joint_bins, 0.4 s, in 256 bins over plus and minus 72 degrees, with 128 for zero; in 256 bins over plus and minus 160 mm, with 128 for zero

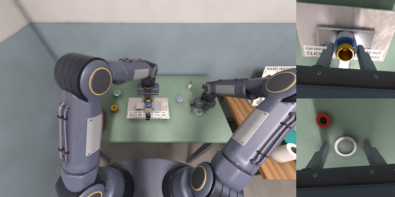R joints 23 38 9 97 -36 45 10, 471 -335 14, 0 0 -100, -1 -100 0, 72. L joints -39 46 -16 85 -8 59 30, 482 -2 122, 0 0 -100, -2 -100 0, 47. Torso joints 506. Base. Head 0 52. Camera 48 -2 693, 61 0 -79, 0 -100 0

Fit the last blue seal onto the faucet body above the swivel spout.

128 128 128 128 128 128 127 98 128 128 128 128 128 128 128 167 128 128 128 128 128 128
